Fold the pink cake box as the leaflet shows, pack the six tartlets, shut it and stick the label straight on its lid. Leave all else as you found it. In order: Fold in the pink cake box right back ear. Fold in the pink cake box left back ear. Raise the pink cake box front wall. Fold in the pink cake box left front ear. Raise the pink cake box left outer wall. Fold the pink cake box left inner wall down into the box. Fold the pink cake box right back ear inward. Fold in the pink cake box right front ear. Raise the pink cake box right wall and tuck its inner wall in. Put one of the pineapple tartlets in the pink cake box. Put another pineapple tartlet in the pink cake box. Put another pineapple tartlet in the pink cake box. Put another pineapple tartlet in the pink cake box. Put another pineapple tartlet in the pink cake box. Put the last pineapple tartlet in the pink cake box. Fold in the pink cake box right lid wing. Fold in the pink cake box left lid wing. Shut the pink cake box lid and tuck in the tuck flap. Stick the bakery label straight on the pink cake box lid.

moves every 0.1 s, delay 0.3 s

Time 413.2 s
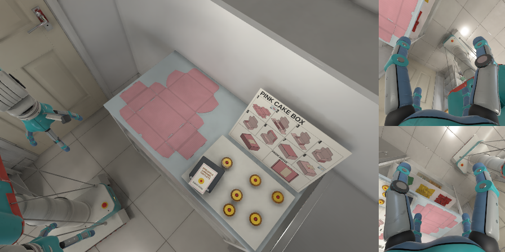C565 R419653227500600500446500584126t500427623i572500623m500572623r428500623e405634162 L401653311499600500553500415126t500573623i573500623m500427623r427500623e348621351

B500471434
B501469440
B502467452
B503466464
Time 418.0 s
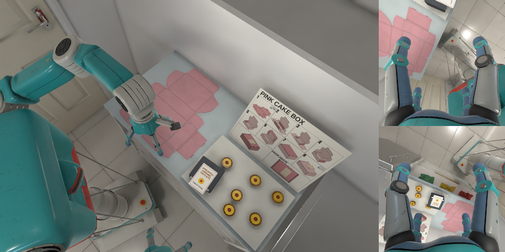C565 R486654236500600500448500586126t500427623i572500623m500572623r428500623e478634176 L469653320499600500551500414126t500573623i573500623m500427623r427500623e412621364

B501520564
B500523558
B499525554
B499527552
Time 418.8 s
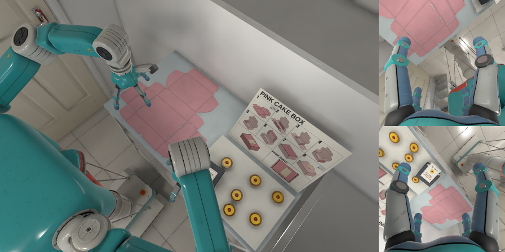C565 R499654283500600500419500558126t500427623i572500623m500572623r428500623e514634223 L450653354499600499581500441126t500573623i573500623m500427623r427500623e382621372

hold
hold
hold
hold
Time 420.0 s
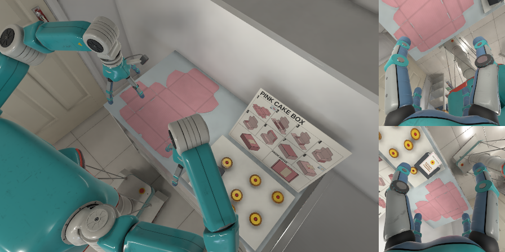C565 R499654291500600500415500552126t500427623i572500623m500572623r428500623e518634230 L445653358499600499585500447126t500573623i573500623m500427623r427500623e377621370

B526500495
L502501506 B534499487
B531499483
B518499487
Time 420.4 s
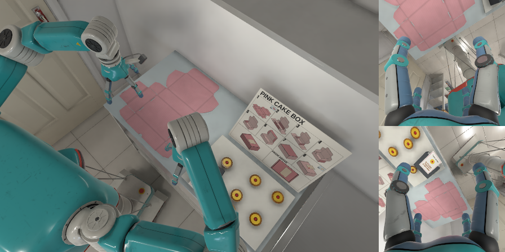C565 R498653294500600501413500549126t500427623i572500623m500572623r428500623e521634238 L442652360500600500587500450126t500573623i573500623m500427623r427500623e376621374

hold
hold
hold
hold
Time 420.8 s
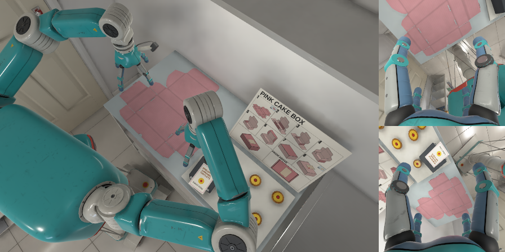C565 R506654304499600499415500552126t500427623i572500623m500572623r428500623e523634240 L452654371498600498585501447126t500573623i573500623m500427623r427500623e383621381

hold
hold
hold
hold
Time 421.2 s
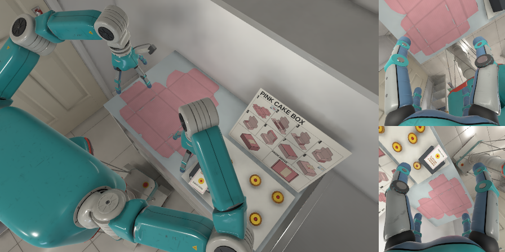C565 R505654303499600499415500552126t500427623i572500623m500572623r428500623e524634241 L451654370499600499585500447126t500573623i573500623m500427623r427500623e383621382

hold
Lt500497500i499500499m500501499r496500498 B500500500
Lt500496501i494500502m500506502r487500493
Lt500477506i485500504m500515504r486500492
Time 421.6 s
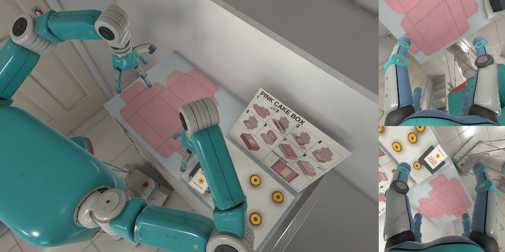C565 R504654301500600500415500552126t500427623i572500623m500572623r428500623e524634241 L451653369499600499585500447126t500573623i573500623m500427623r427500623e383621381

Lt500477506i485500504m500515504r487500492
Lt500476504i485500503m500515503r487500491
Lt500476501i485500502m500515502r488500490
Lt500476499i485500501m500515501r490500492
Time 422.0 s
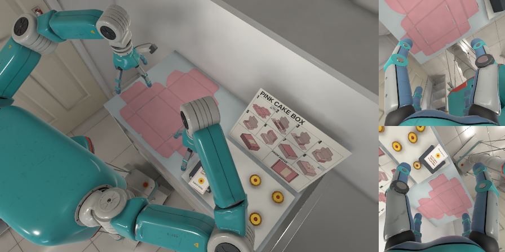C565 R504654302500600500415500552126t500427623i572500623m500572623r428500623e524634241 L451653369499600499585500447111t500560627i564500625m500436625r416500617e383621382

Lt500477497i485500501m500515501
Lt500477495i487500501m500513501
Lt500480495i488500500m500512500
Li488500499m500512499
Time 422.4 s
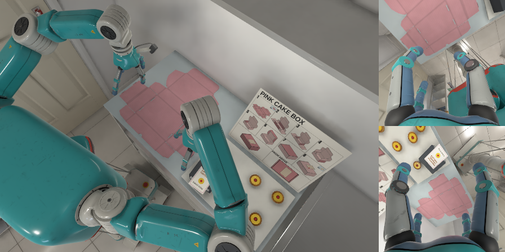C565 R504654302500600500415500552126t500427623i572500623m500572623r428500623e524634241 L451653369499600499585500447063t500530629i547500628m500453628r403500607e383621382

Li488500499m500512499
Li489500499m500511499
Li490500499m500510499
L499497498i490500499m500510499
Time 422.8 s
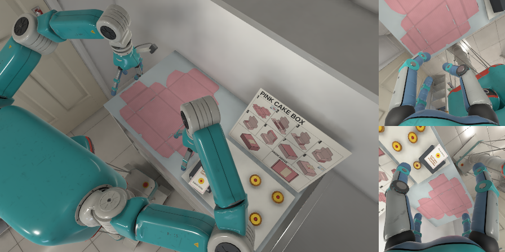C565 R505654302500600500415500552126t500427623i572500623m500572623r428500623e524634241 L451654369499600499585500447027t500508624i533500628m500467628r401500606e383621382

L499496498i490500498m500510498
Li490500498m500510498
Li490500497m500510497
Li490500497m500510497
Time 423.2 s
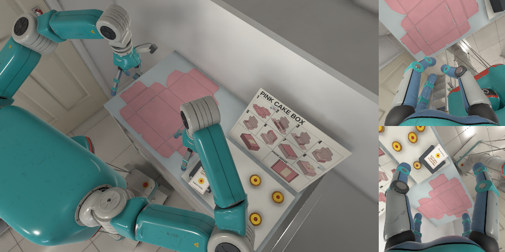C565 R505654302500600500415500552126t500427623i572500623m500572623r428500623e524634241 L451653369499600499585500447014t500507623i521500627m500479627r401500606e383620381

hold
R501507508502497499500t500508500i492500500m500492500r508500500e500500501 L497508508501496498500e491499508
R503524525504492498500t500512500i488500500m500488500r512500500e503505508 L491525523503490494500e477503523
R504535537506488498500t500511500i489500500m500489500r511500500 L487536535504485492500e469511531
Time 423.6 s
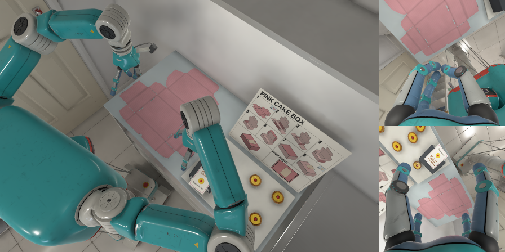C565 R505654302500600500415500552126t500427623i572500623m500572623r428500623e524634241 L451653369499600499585500447003t500507623i510500624m500490624r401500606e383620381

R504539541506487498500t500509499i490500499m500490499r510500499 L487539539504484492500
R505540540507487498500t500506500i490500500m500490500r510500500 L488539538505484491500
R505538538507487497500t500505500i489500500m500489500r511500500 L487539535505484491500
R504538538507487497500t500505500i488500500m500488500r512500500 L486539536505484491500
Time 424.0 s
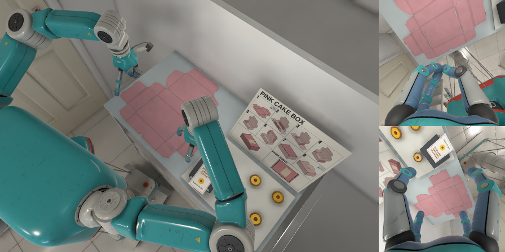C565 R506666314501600506408499540108t500439623i561500624m500561624r439500624e526639247 L447665380507600505592495462001t500507623i509500624m500492623r401500606e371625393

R504539539507488497500t500506500i489500500m500489500r511500500 L487538537505484491500
R506539539507488497500t500508500i496500500m500496500r504500500 L488539536505484492500
R506538538507487498500t500508500i495500500m500495500r505500500 L488539536505484492500
R505539538507487498500t500509500 L487539536505484491500
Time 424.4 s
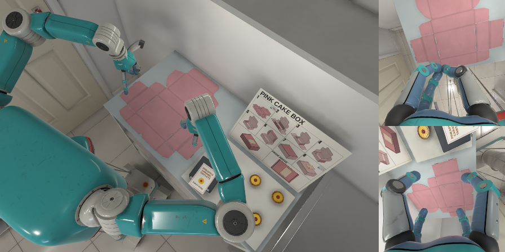C565 R508683332502599516402499521088t500446623i548500623m500548623r452500623e528650258 L442683397518597516598484485001t500507623i509500624m500492623r401500606e359633402

R505539538507488497500t500499500i493500499m500493499r507500499 L487538536505484491500
R505539539507487497500t500510499i481500496m500481496r519500496 L488539537505484491500
R505539539507487497500t500503500i496500500m500496500r504500500 L488539537505484491500
R505538538507488497500t500503500i505500501m500505501r495500501 L488538536505484491500
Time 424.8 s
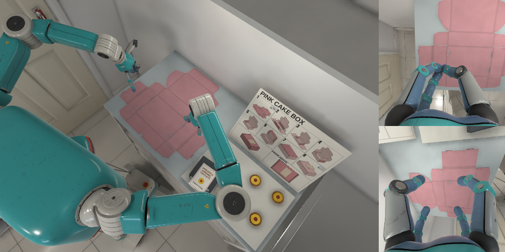C565 R510701350501596526400501502073t500456623i542500623m500542623r458500623e528663268 L436702414525592529596472508001t500507623i509500624m500492623r401500606e351643407

R505538538507488498500 L488538536505484491500
R506539538507487498500 L488539536505484492500
R506540538507487497500 L489539536505484492500
R506539538507488497500i501500500r499500500 L489539536505484491500
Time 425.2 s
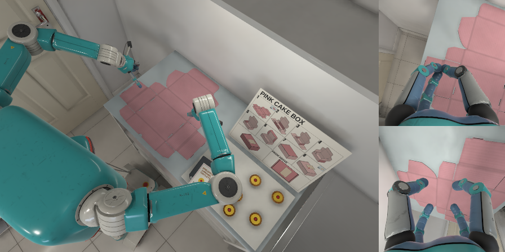C565 R513719368498593536402505483065t500459623i537500623m500537623r463500623e524674278 L431720431528586543587458528001t500507623i509500624m500492623r401500606e346655409

R505539539507488498500 L488539537505483491500e502532495
R503529529505490498500 L491529527504487493500e505523495
R502513513 L495513512
hold
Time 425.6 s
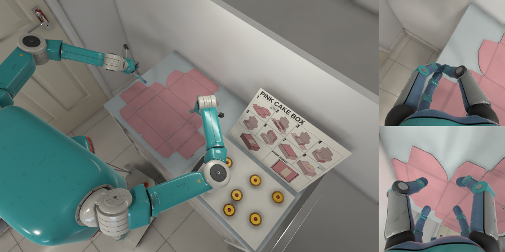C565 R515737386493589545407511464070t500459623i542500623m500542623r458500623e516684291 L425738448526579556571446544001t500507623i509500624m500492623r401500606e346669408

L499497499501500500500
hold
hold
hold
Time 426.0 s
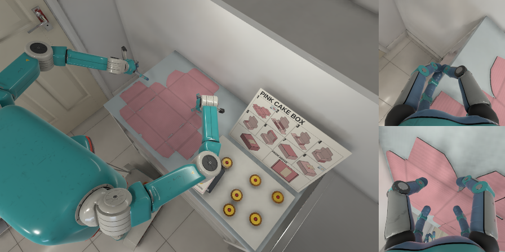C565 R516742392492588547410513459070t500459623i542500623m500542623r458500623e513686295 L424744453524576560565441548001t500507623i509500624m500492623r401500606e346672407

L500498498
R499496499
hold
hold
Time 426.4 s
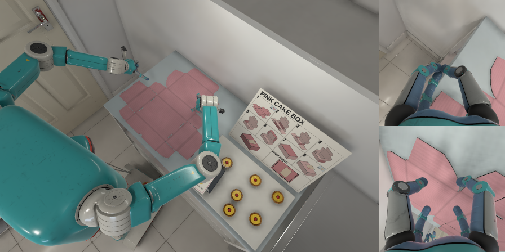C565 R516743392492588547410513459070t500459623i542500623m500542623r458500623e513686295 L424744453524576560565441548001t500507623i509500624m500492623r401500606e346672407

hold
R498508500 L498513500
R497517500501499501500 L497527501
R497517500 L498525500
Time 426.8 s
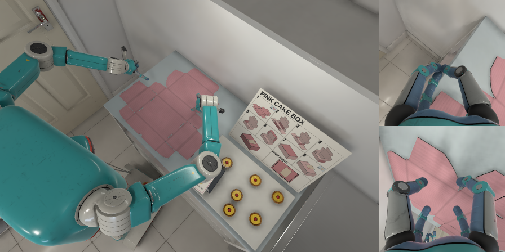C565 R516742392492588547410513459070t500459623i542500623m500542623r458500623e513686295 L424744453524576560565441548001t500507623i509500624m500492623r401500606e347672407

R496510500 L498513498
R489504501 L499504492
R482500504 L498500488
R478499509 L491499492
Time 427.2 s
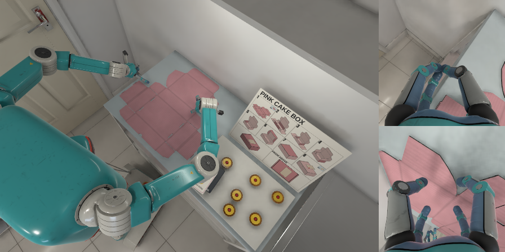C565 R515748392490587548410513459070t500459623i542500623m500542623r458500623e511689295 L423753453524576560565441548001t500507623i509500624m500492623r401500606e348678405

R477499512 L483499498500501500500
R474499515 L475499503500502500500
R472499517 L470499507500503500500r501500501e472493505
R471499518 L468499509500503500500e473490505
